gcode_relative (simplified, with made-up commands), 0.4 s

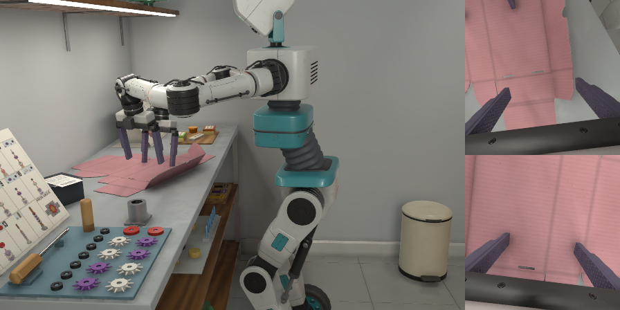R 536 49 17, 4 20 -98, 98 -21 0, 128. L 464 290 101, -3 -20 -98, -98 20 -1, 128. Base. Camera -301 1683 512, 30 -92 -25, -95 -30 -3

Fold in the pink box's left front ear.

T1 G91 G1 X0.0 Y0.0 Z0.0 A0.0 B0.0 C0.0 S128.0
T2 G91 G1 X1.0 Y18.3 Z-57.3
